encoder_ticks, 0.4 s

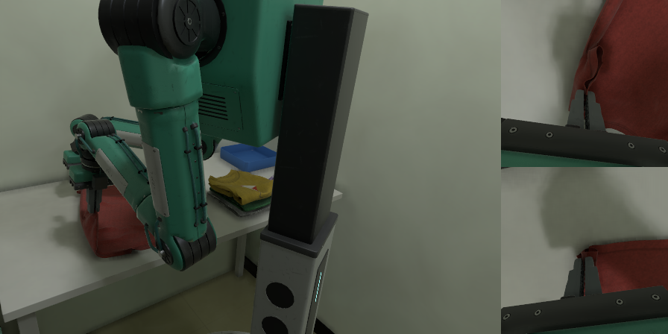R joints 28 -7 -19 65 3 -83 42, 660 -59 44, 16 6 -99, -36 -93 -11, 4. L joints -5 -8 -20 114 -15 -106 -8, 418 98 107, 11 5 -99, -37 -92 -9, 4. Torso joints 809. Base. Camera -286 667 603, 38 -84 -38, -89 -44 9
2371,1973,1828,2783,2085,1099,2524,4,1991,1952,1823,3348,1877,839,1954,4,809,0,0,2048

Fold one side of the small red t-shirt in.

2333,1996,1853,2841,2130,1115,2489,6,1971,1946,1729,3337,1815,842,2032,7,809,0,0,2048
